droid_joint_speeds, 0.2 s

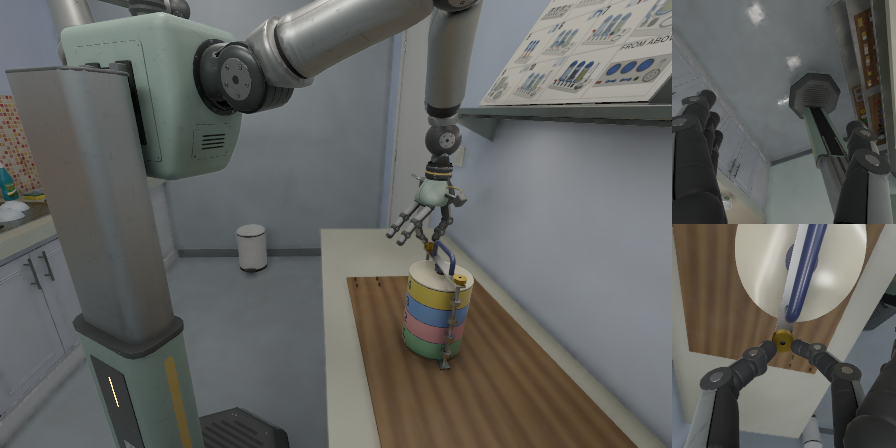R joints 8 114 -37 118 -55 8 -27, 318 -544 1079, 0 -1 -100, -74 67 0, 14, tips 0 -17 145, 23 102 129, 0 15 147, -23 102 129. L joints -8 140 22 113 -74 48 -136, 430 360 1371, 0 0 -100, 0 -100 0, 126, tips 0 76 145, 23 -74 147, 0 -74 147, -23 -74 147. Torso joints 904. Base. Camera -412 -632 1367, 85 40 -35, 44 -90 2

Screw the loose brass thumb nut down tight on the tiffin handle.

[-0.20, 0.14, 0.03, 0.01, 0.22, 0.06, -2.06, 0.89, 0.000, 0.000, 0.000, 0.000, 0.000, 0.000, 0.000, 0.000, 0.000, 0.000, 0.000, 0.000, 0.00, 0.00, 0.00, 0.00, 0.00, 0.00, 0.00, 0.00, 0.000, 0.000, 0.000, 0.000, 0.000, 0.000, 0.000, 0.000, 0.000, 0.000, 0.000, 0.000, 0.000, 0.000, 0.000, 0.00]
